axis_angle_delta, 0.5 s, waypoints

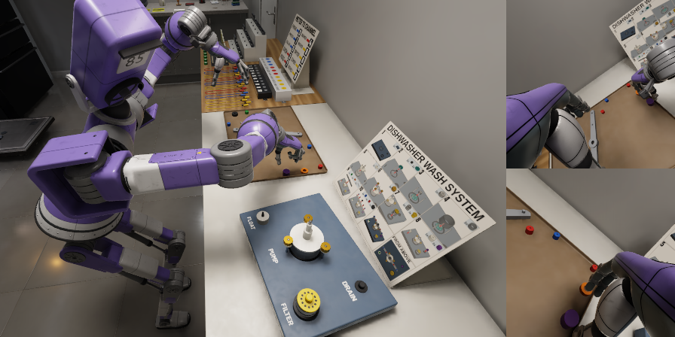R 609 68 82, 0 -1 -100, 99 15 0, 53, tips 15 13 125, 24 80 125, 6 80 125, -10 40 66. L 419 239 333, 0 0 -100, -100 0 0, 96, tips 15 12 123, 21 -106 124, 4 -106 125, -13 -107 122. Base. Camera 359 -679 730, 11 74 -66, 99 -16 -1

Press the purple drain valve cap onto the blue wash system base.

right position: 0.0 -0.1 -4.0; rotation: 0.33 -0.90 0.30 0.3; gripper: 4.2; thumb: 0.0 0.5 0.0; index: 0.0 -0.5 0.0; middle: 0.0 -0.5 0.0; ring: 0.0 0.0 0.0
left position: 0.0 0.0 0.0
base: 0.0 0.0 0.0
